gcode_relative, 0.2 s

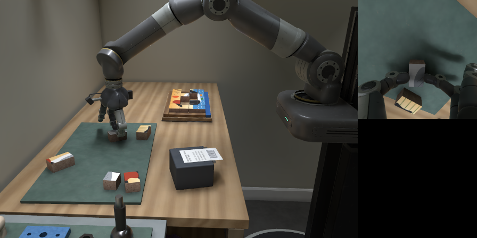R 743 -37 41, 2 -3 -100, 50 -87 4, 29, tips 0 -29 158, 30 119 162, 0 23 160, -30 118 163. Base. Camera 457 1046 527, 5 -93 -37, -100 -5 0

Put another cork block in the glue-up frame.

G91 G1 X0.0 Y0.0 Z0.0 A0.0 B0.0 C0.0 S14.2
